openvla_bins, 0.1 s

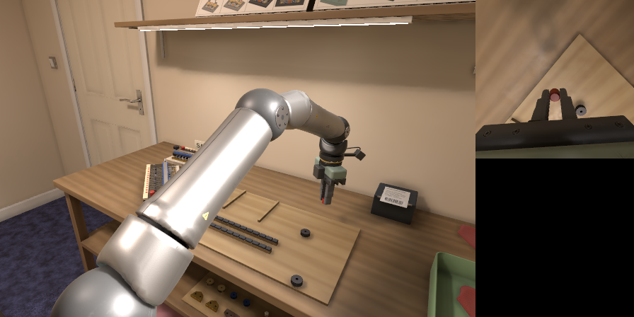R 274 125 884, -1 93 38, 19 37 -91, 17. Base. Camera 1343, 0 -92 -38

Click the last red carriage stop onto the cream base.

128 128 128 128 128 128 0 128 132 128
